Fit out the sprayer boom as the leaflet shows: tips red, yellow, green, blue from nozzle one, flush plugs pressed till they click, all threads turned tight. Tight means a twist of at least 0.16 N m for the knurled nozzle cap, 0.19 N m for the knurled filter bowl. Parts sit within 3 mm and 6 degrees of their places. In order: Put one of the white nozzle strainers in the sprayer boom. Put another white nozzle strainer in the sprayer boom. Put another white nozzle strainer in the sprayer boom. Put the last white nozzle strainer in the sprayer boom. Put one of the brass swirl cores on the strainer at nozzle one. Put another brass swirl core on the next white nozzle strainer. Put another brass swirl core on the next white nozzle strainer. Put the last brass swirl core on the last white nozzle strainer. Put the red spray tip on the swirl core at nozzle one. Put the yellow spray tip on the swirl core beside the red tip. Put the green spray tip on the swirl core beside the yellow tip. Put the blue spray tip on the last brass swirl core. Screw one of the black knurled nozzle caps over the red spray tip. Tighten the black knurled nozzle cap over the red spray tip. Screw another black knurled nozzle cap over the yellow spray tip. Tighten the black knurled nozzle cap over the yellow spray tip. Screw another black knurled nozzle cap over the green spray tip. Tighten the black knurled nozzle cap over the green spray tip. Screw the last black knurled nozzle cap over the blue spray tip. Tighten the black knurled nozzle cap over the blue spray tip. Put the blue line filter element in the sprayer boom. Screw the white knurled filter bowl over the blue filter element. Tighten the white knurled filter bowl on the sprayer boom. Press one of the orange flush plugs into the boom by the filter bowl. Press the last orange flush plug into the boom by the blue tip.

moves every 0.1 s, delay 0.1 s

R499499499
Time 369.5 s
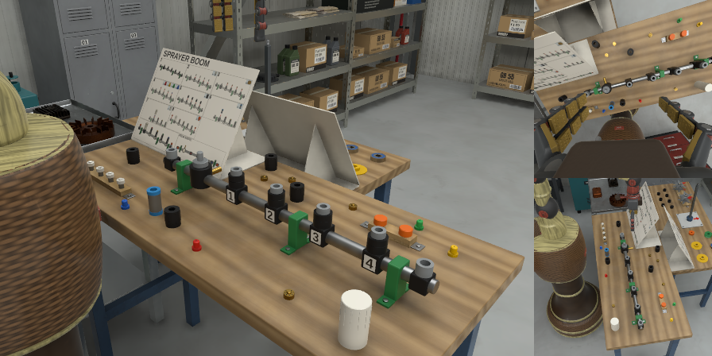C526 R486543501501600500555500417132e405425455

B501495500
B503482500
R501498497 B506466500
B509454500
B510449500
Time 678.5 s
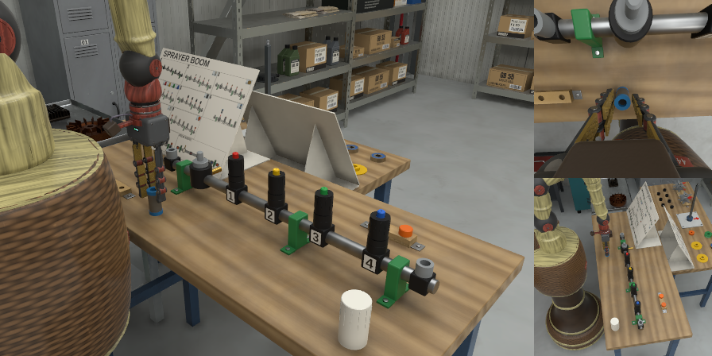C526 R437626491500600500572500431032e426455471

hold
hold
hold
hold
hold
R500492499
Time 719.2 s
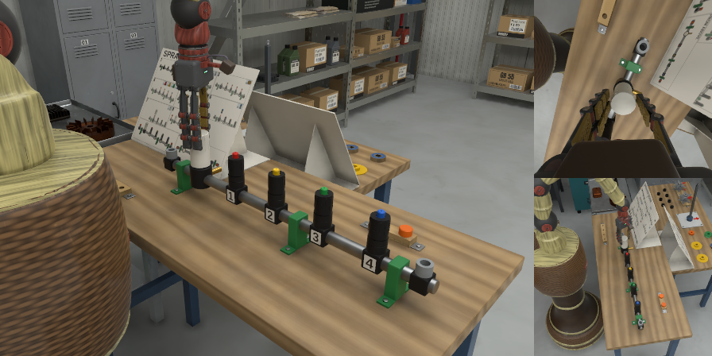C526 R461601511500600500522500598054e428444464

R499499499501452500500
R499499498501466500500
R500498498500483500500
hold
hold
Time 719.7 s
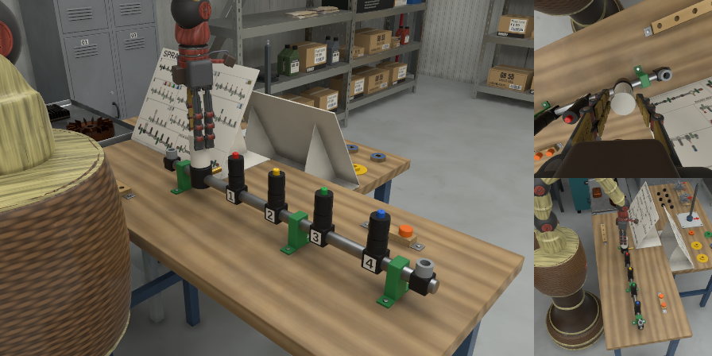C526 R461601511500600500452500588054e428444464

hold
R500499499500501500460
R500498499500500500460
R499498499501500500460
hold
hold
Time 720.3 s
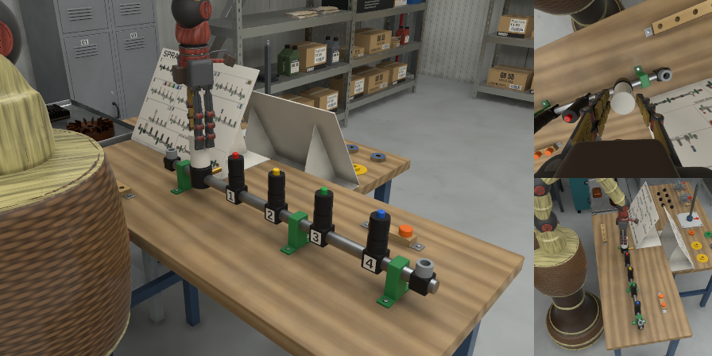C526 R461601511500600500453500588054e428444464

hold
hold
hold
R500499498500500500460
R500499498500500500460
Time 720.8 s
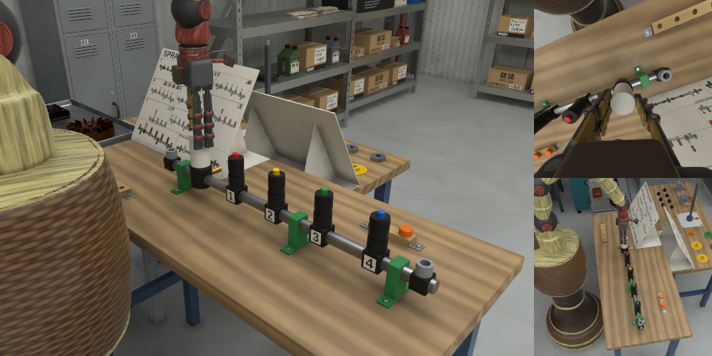C526 R461601511500600500453500588044e428444464

R500499498500500500490
R500499498500500500490
R500499498500507500490
R500499498500520500500
R500499498500536500500
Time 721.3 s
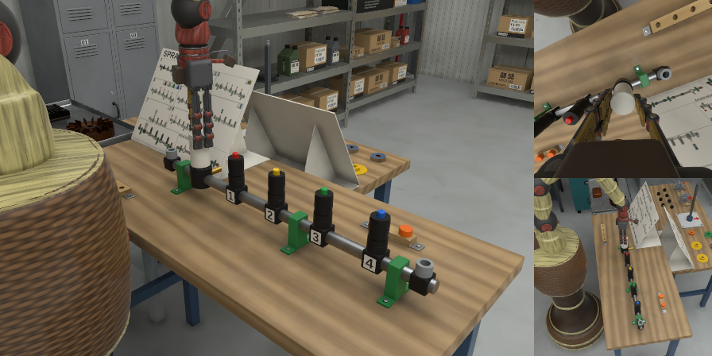C526 R461601511500600500459499591043e428444464

R500499499499549500500
R500499498499556500500
R500499498499558500500
R500499498499559500500
R500499498499559500500
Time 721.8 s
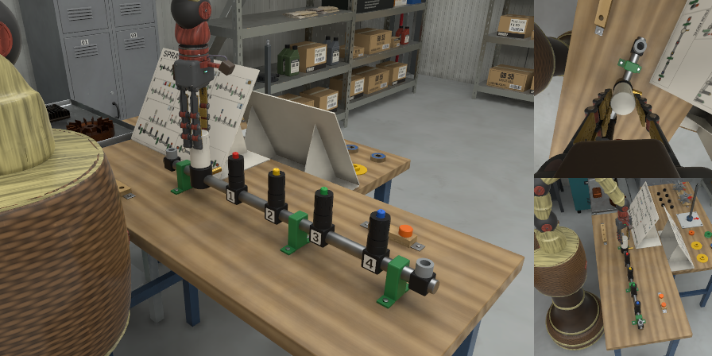C526 R461601511500600501545499589043e428444464

R500499498499559500500
R500499498499559500500
R500499498499559500500
R500499498499559500500
R500499498499559500500
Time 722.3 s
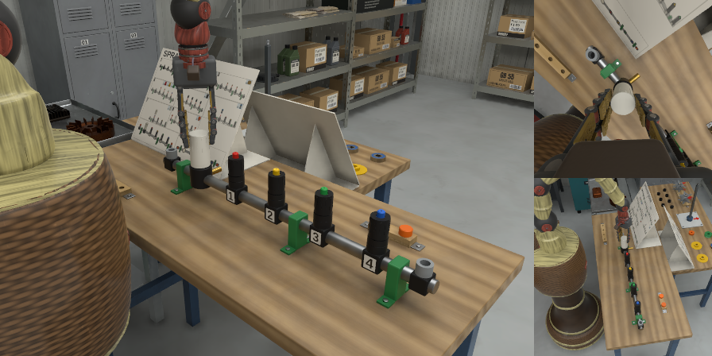C526 R461601511500600501600500505043e428444464

R500499498499559500500
R500499498499559500500
R500499498500559500500
R499499498500559500500
R499499498499559500500
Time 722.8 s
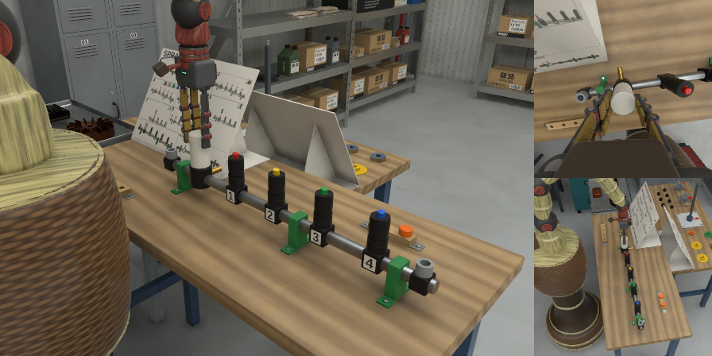C526 R461601511500600501555500416043e428444464

R499499498499559500500
R499499498499559500500
R499499498499558500500
R499499498499559500500
R499499498499559500500
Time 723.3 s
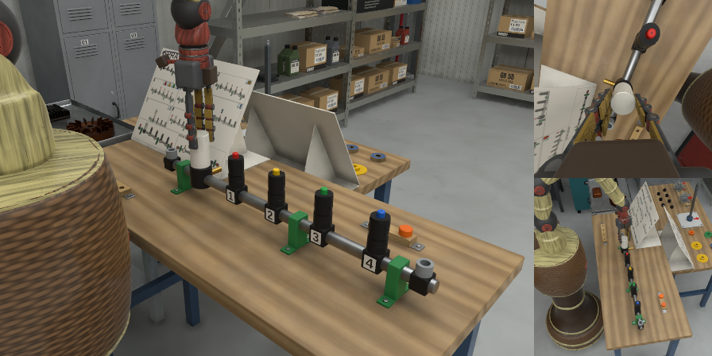C526 R461601511500600501456501410043e428444464

R500499498499559500500
R500499498499559500500
R500499499499559500500
R500499499499553500500
R500499499500543500500
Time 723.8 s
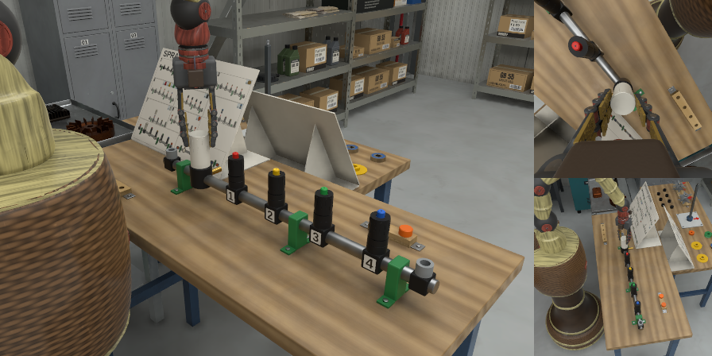C526 R461601511500600500400500491044e428444464

R500499499501532499500
R500499498500522500500
R499499497500515499500
R499499497499510500500
R499499497499507501500
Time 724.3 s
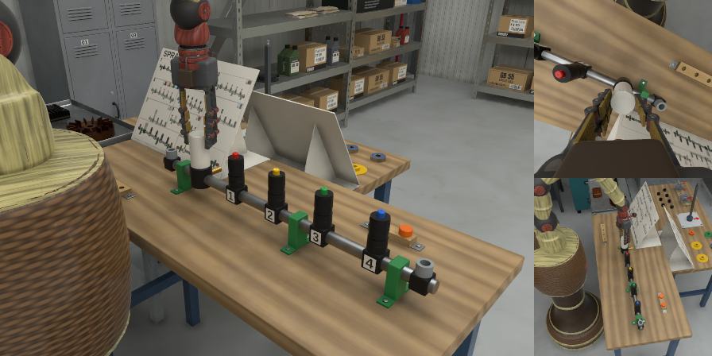C526 R461601511501600501405501532044e428444464

hold
hold
R500499498500502500517
hold
hold
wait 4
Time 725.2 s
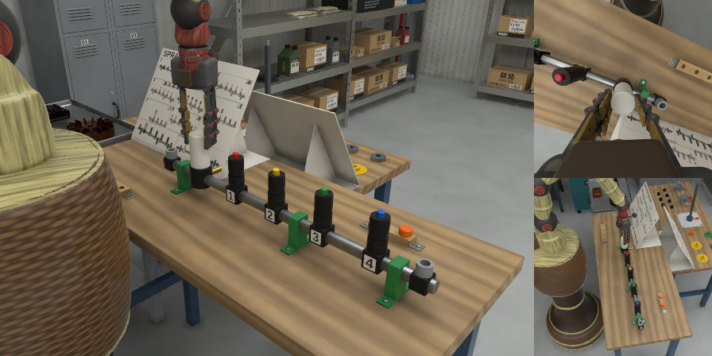C526 R461601511501600500406500535044e428444464

hold
hold
hold
hold
hold
R500491499
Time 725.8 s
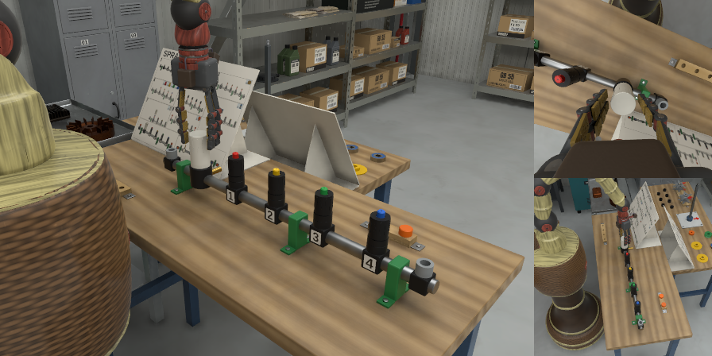C526 R461601511500600500407500536061e428444464

R500484499
R501476498500495500500
R502475496500490501484
R508478495500483501500
R514485494500478500500
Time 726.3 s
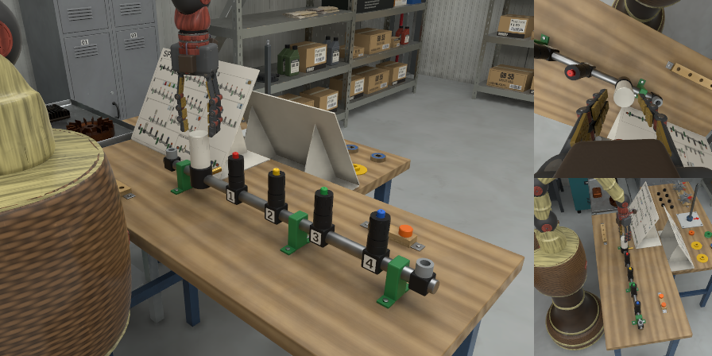C526 R462592510500600500404500528061e426440460

R523490491500474500500
R529493487500472500500
R539496483500470500500
R547498481500468500500
R551501479500466500500
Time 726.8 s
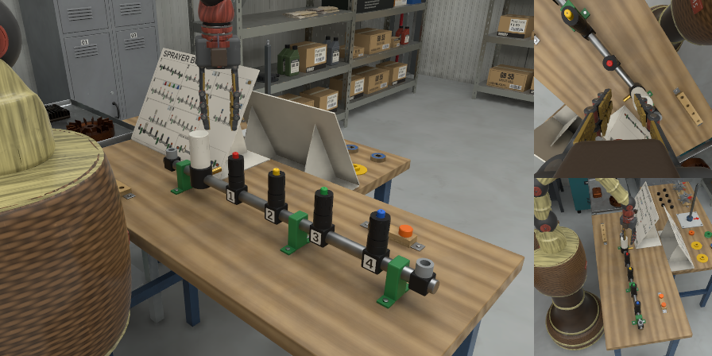C526 R474589506500600500401500485045e430439456

R551504479500465499500
R551508479500464499500
R550511479500463499500
R549515479500463499500
R548519479500463499500
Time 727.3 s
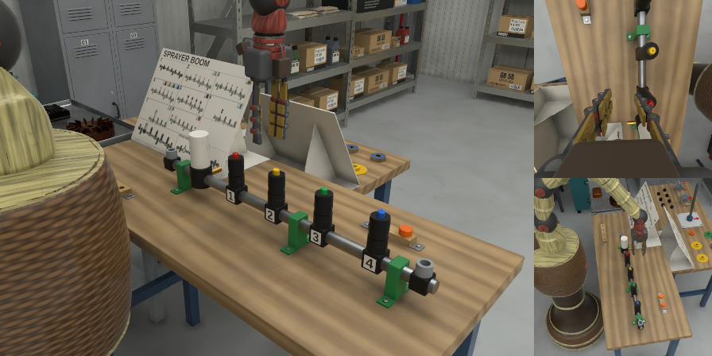C526 R503593495499600500433500425045e445445455

R548521480500463499500
R548521480500463499500
R548521481500463499500
R547522480500464499500
R546522480501465499500
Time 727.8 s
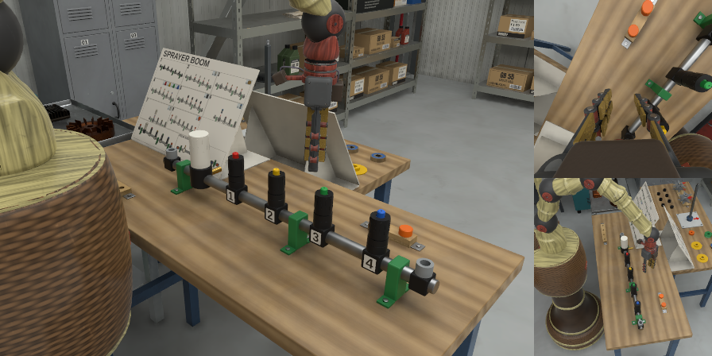C526 R528604485499600500492500400045e463457453

R547522481501466498500
R547521482501468498500
R545521482500470498500
R540519484500472499500
R533516487500473499500
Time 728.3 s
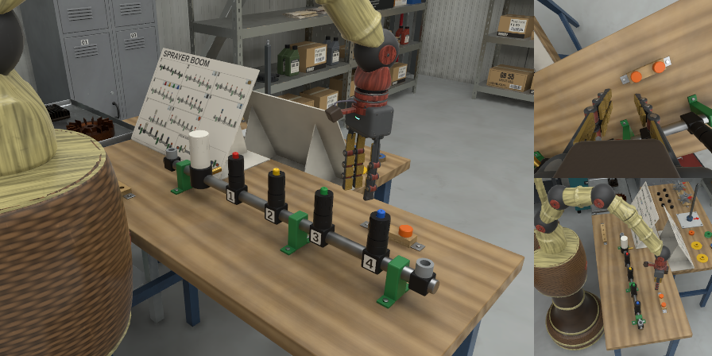C526 R552615476499600500547501412045e480472450

R523514491500477499500
R514511494500482498500
R506509497500490498500
R501506499
hold
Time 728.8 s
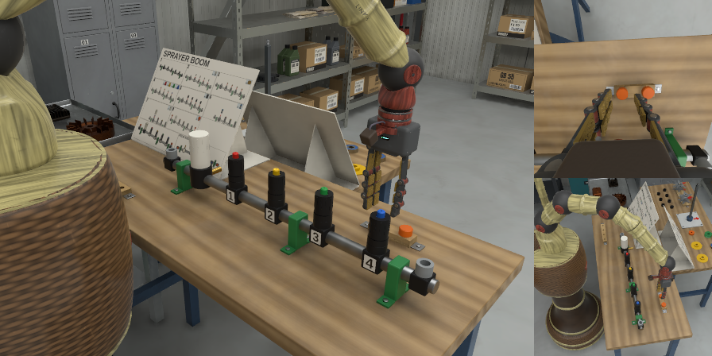C526 R561622472500600500572500431045e487482448

hold
R499498501500500500500
hold
hold
hold
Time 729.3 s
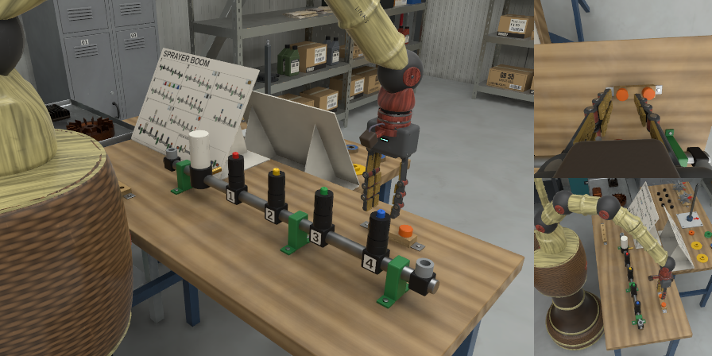C526 R561623472500600500572500431045e488483448

R498498500
R497498500
R497498501
hold
hold
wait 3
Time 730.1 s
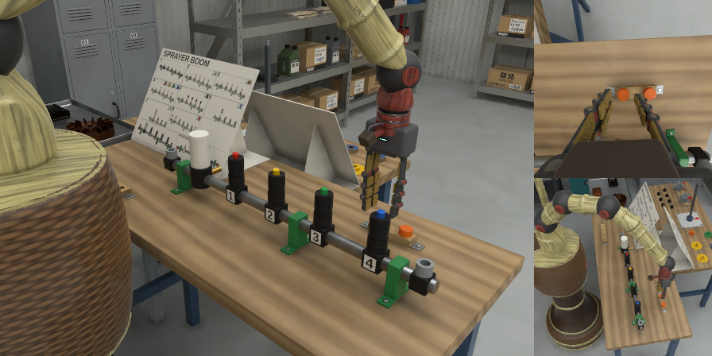C526 R561623472500600500572500431045e487482449

R498498500
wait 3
R499503500
R499508500
R499511500
R499510500
R498508500
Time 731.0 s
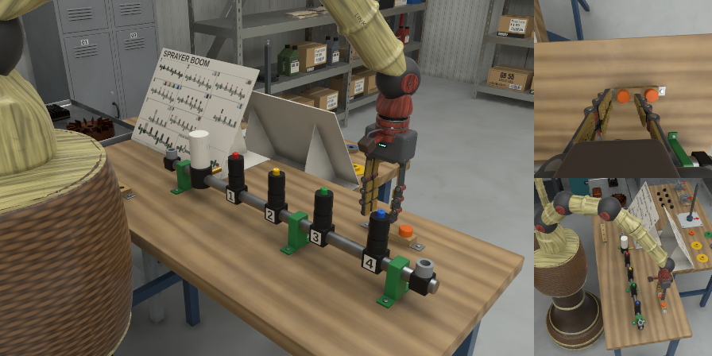C526 R561626472500600500572500431045e488485449

R498504500
R499501500
hold
hold
R499498499500500500460
R498498499500500500460
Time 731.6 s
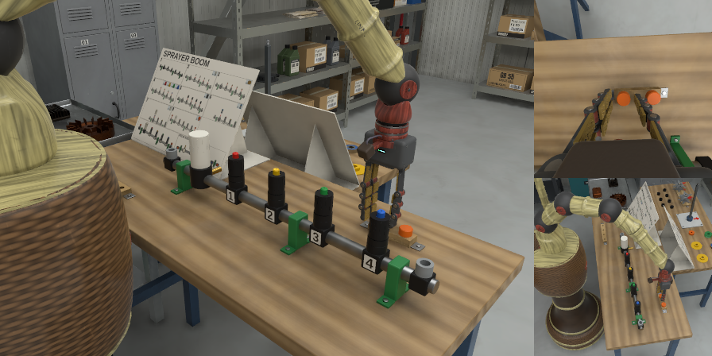C526 R561629473500600500572500431045e489487449

R498498500500500500460
hold
R499498500500500500460
R499498500500500500462
hold
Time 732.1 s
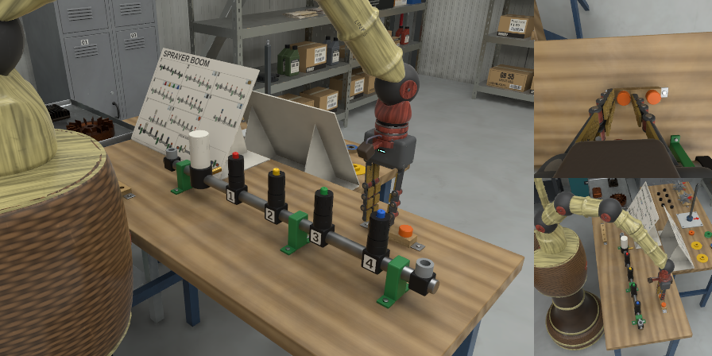C526 R561629472500600500572500431030e489487449

hold
hold
hold
hold
hold
R499493500
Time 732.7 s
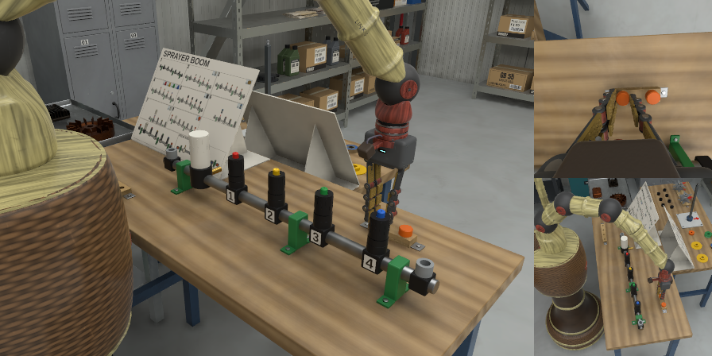C526 R561629472500600500572500431026e489487449

R498487500
R497480501
R494477502
R488478506
R481481509
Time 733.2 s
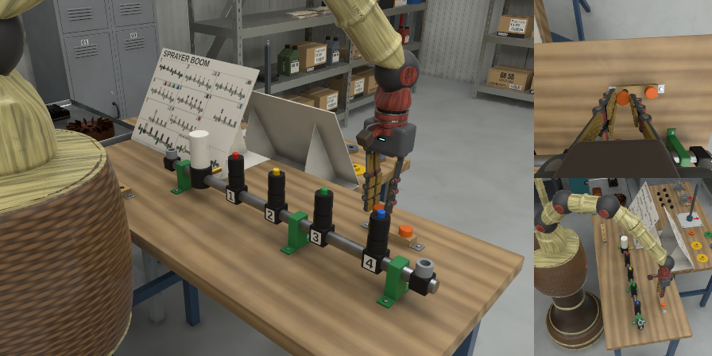C526 R560623473500600500572500431026e487482449

R473482513
R466480517
R458478520
R453478522
R452477523
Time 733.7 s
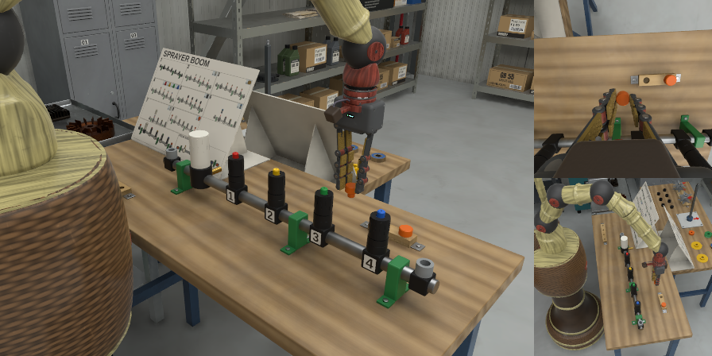C526 R543613481501600500572500430026e477470452

R451478523
R452478523
R452478522500500501500
R451478522
R451478522
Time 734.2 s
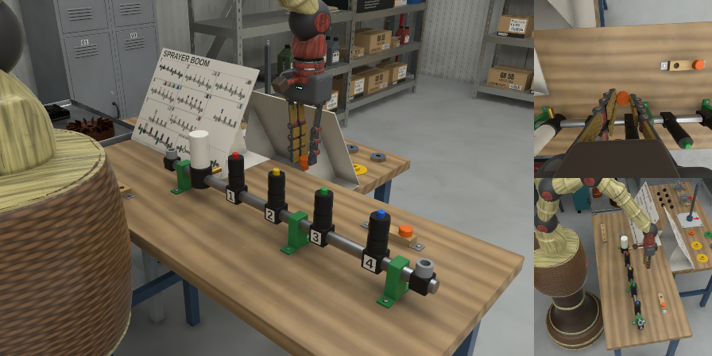C526 R519602493501600500572499430026e460456456

R452478523
R452478523
R452478523
R452478522
R452479522
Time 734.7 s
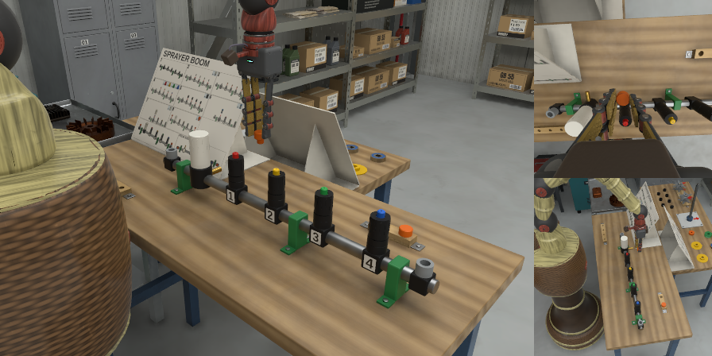C526 R494592505501600500572499430026e443446459

R452480522
R451484523500500501500
R451488523
R452494522
R454499521
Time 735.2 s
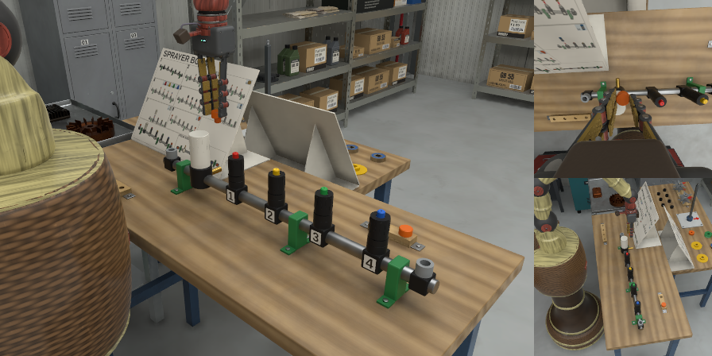C526 R469584517501600499572499430026e428439459

R459505519
R464511517
R466521515
R467529514
R470532513
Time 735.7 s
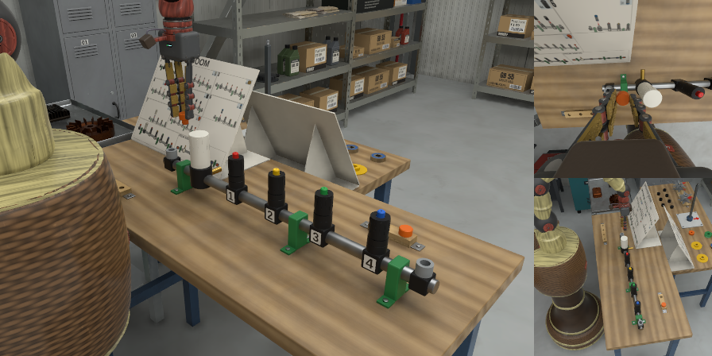C526 R449591526500600499572499430026e420441466

R475530511
R483525507
R490519504
R496513501
R499507499
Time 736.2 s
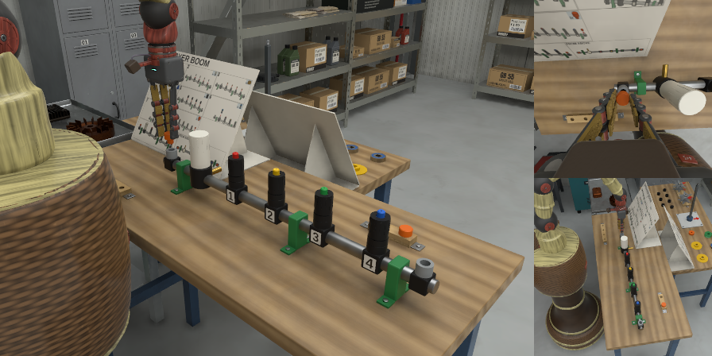C526 R440604531500600499572500430026e419448476

R500502499
hold
hold
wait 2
R501499498
R502499498
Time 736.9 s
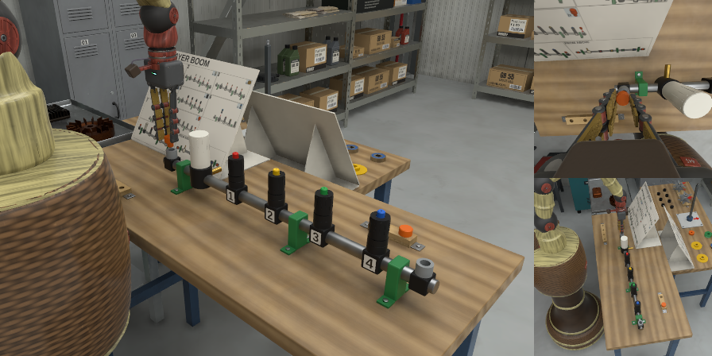C526 R440606531500600500572500430026e419450478

hold
hold
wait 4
R500499498
R499501498
R499502498500497500500
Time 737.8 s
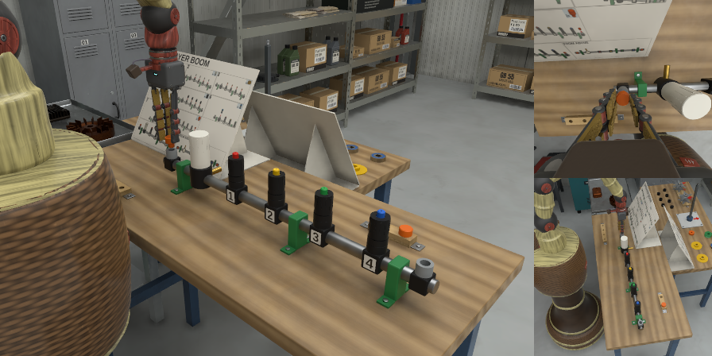C526 R440606531500600500572500430026e420450478

R500502498500493500500
R500501499500485500500
R500501498500477500500
R500501498501469500500
R500501498501464500500
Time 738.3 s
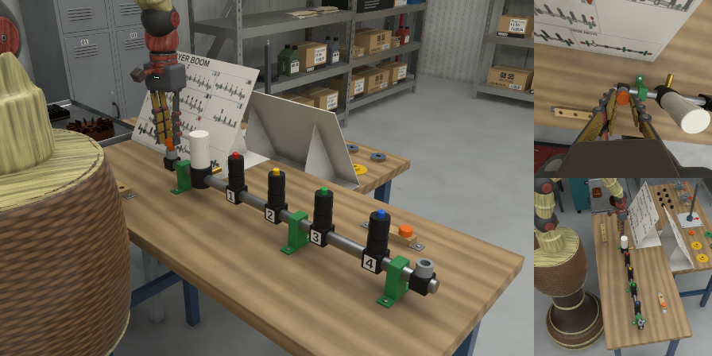C526 R440608531500600500587500451026e420451479

R500500498500463500500
R500500499500466500500
R500501499500475500500
R500501499500485500500
hold
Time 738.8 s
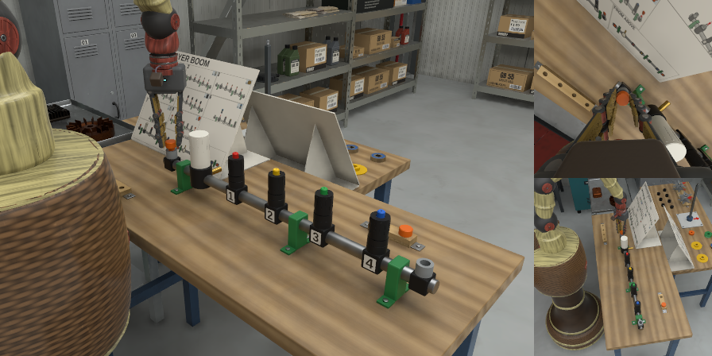C526 R440609531500600500600500504026e420451479

R500499498500498500500
hold
hold
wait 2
R500501499
R500503499
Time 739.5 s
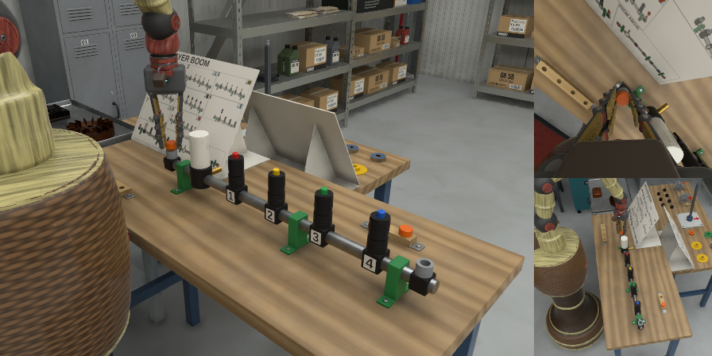C526 R440610531500600500600500507026e421452480

R500504499
R500504498
R500506498
R500509498
R500510498
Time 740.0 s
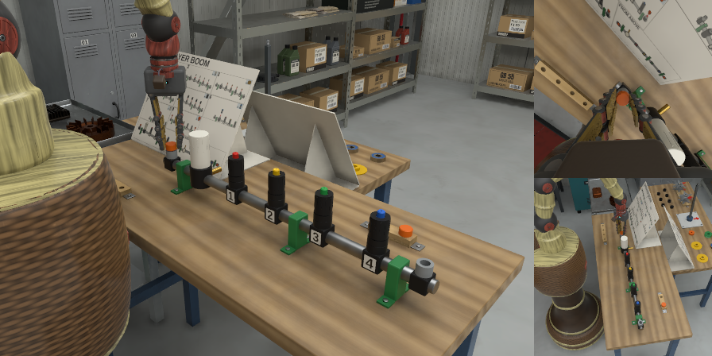C526 R440611531500600500600500507026e421453480

R500511498
R500512498
hold
hold
R500508498
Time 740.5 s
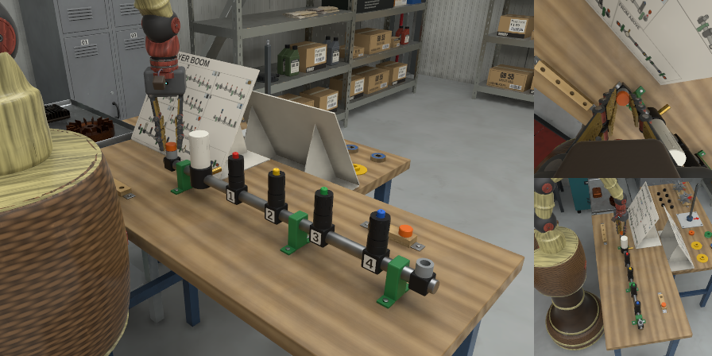C526 R440611531500600500600500507026e421453481

R500504498
R500501498
R500498498
R500496498
R500495498
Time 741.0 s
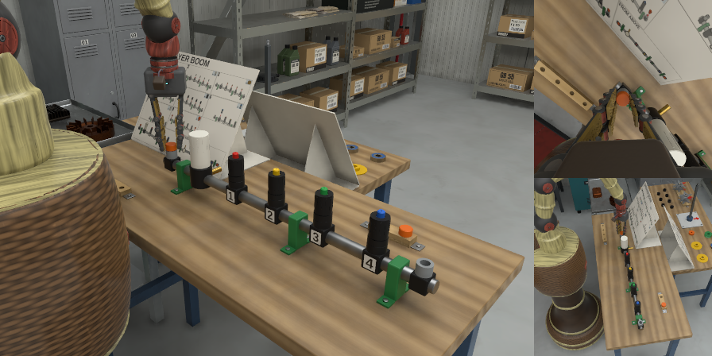C526 R440611531500600500600500507026e421453481

hold
R500494498
hold
hold
R500496498
R500497498500500500517
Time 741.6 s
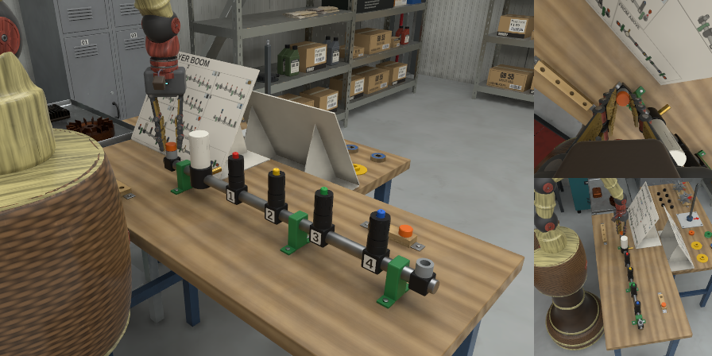C526 R440611531500600500600500507026e421453480

hold
hold
hold
hold
hold
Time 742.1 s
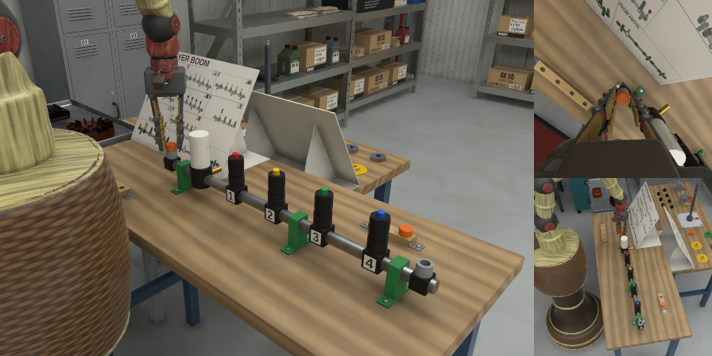C526 R440611531500600500600500507031e421452480

hold
hold
hold
hold
R500491499
R500483498501501500503
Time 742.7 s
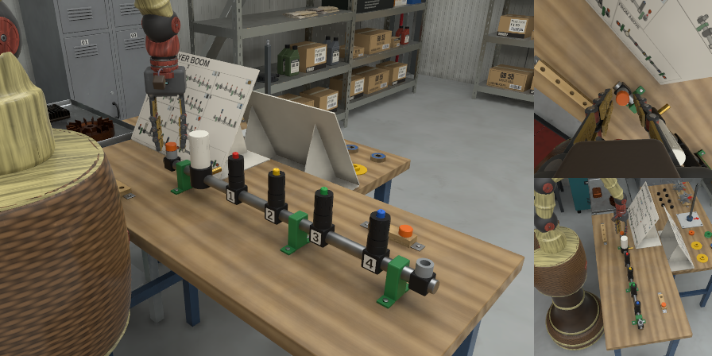C526 R440611531500600500600500507043e421453480

R504472497501503500503
R510466493500505500503
R517462491500506500503
R520465488499506500500
R523472488499506500500
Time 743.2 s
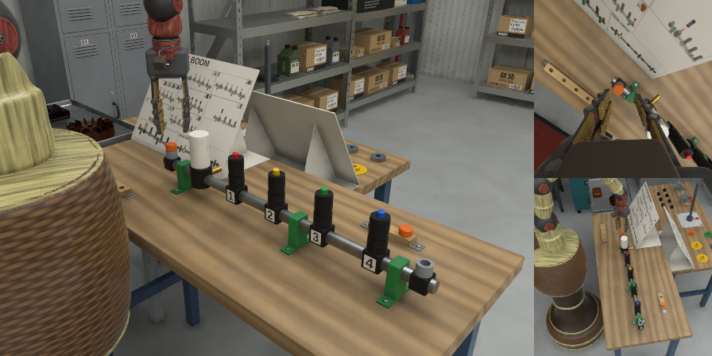C526 R444598529500600501600500501046e420445471

R525479487500507500500
R529487483500507500500
R535491480499507499500
R542495476499508499500
R549497474500509499500
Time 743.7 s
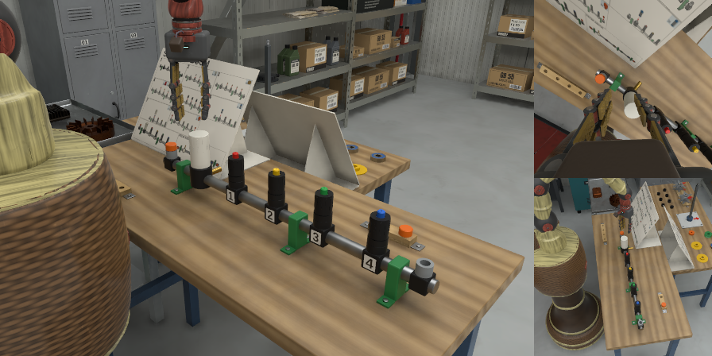C526 R458589521500600500599501489046e423440463

R551499472500509500500
R552501472500508499500
R551504472499508499500
R550507472499509499500
R550510473500509499500
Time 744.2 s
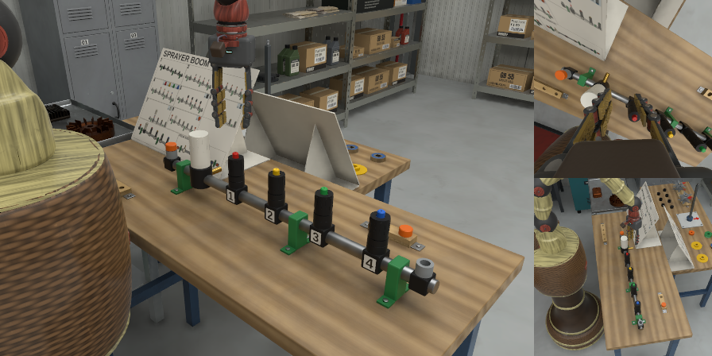C526 R484589508499600500597501474046e436442458

R550513472500509499500
R550515472499509499500
R549516473499509498500
R549517474500509498500
R549517474500508498500
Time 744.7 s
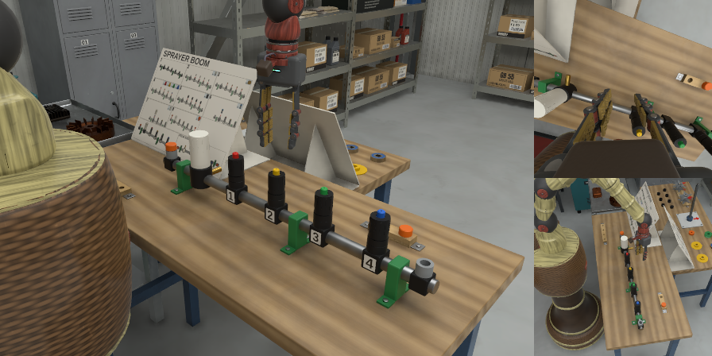C526 R507595496499600500592501461046e452449456

R549517473500508499500
R549518473500508499500
R549518473500508499500
R549518474500508499500
R549517474500508498500
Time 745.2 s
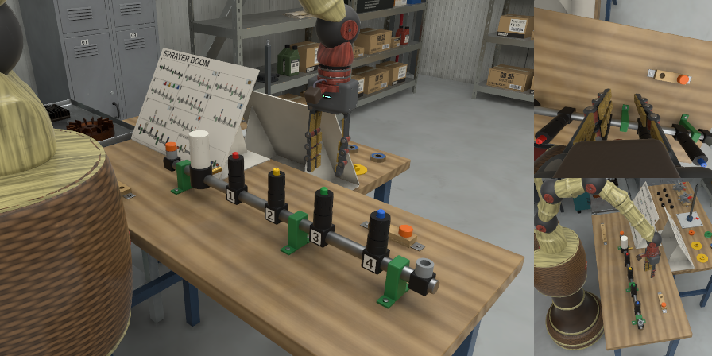C526 R534606481499600500584501446046e469461451

R548517474499508498500
R548517475499507498500
R547517476500506499500
R542516478500506499500
R536514481500506499500
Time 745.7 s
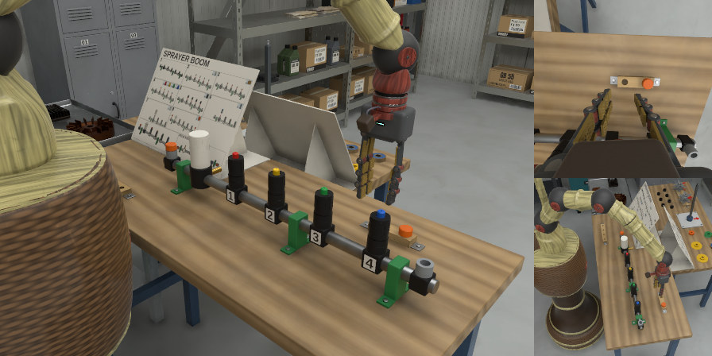C526 R557614470499600500577501437046e485476446

R526512486500504498500
R516510491500503498500
R507507497
R501505500
hold
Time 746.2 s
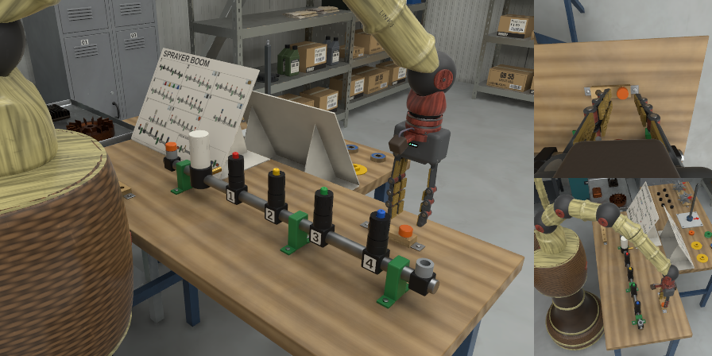C526 R572622461500600501572501431046e492487442

hold
hold
hold
R499499500
hold
hold
